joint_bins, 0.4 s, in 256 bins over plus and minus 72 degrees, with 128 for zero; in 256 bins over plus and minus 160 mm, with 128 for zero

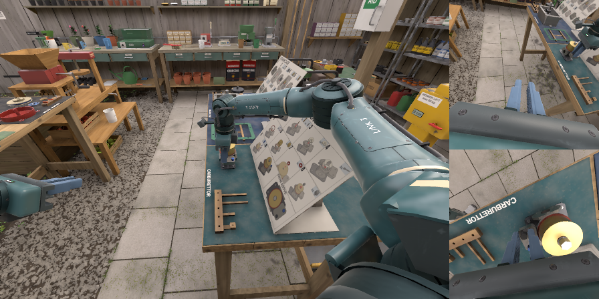R joints 95 39 -113 68 -79 73 -27, 569 -301 67, 0 0 -100, 80 -60 0, 17. L joints 44 47 -38 115 -117 59 5, 531 127 193, 58 -58 -57, -71 -71 0, 12. Torso joints 433. Base. Camera 105 -42 512, 69 -39 -61, -49 -87 0

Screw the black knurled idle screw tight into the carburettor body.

125 129 133 128 124 131 47 39 128 128 128 128 128 128 128 28 128 128 128 128
